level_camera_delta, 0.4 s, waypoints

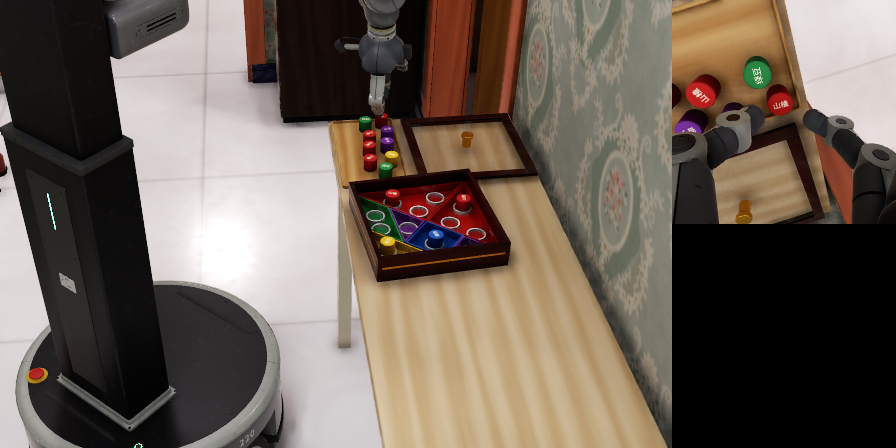R 103 1056 1872, 3 99 14, 22 -15 96, 35, tips 0 -30 176, 30 123 159, 0 28 178, -30 121 161. Base. Camera 1814, 0 60 80, 100 0 0

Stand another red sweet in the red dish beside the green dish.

R501536499500501500501t500500500i500502498m500499500r500504496 B500500500
